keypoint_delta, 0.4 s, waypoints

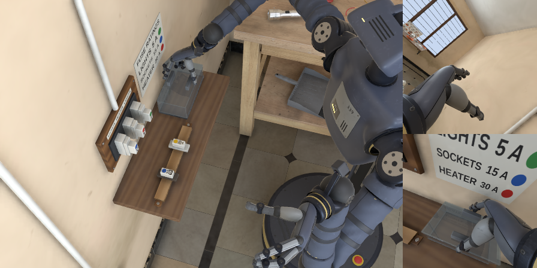R -138 1384 1083, -11 92 -38, -95 0 30, 96, tips 15 -10 124, 24 103 125, 7 104 126, -10 40 66, -21 39 59. L 67 885 316, -99 -13 -5, -8 21 97, 96, tips 15 12 123, 21 -106 124, 4 -106 125, -13 -107 122, -28 -104 102. Base. Camera 1480, -4 85 52, 100 4 0

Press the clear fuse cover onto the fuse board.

R500500500489500504512499497t500510501i500492500m500494500r500500500l499500500 L500500500 B500500500
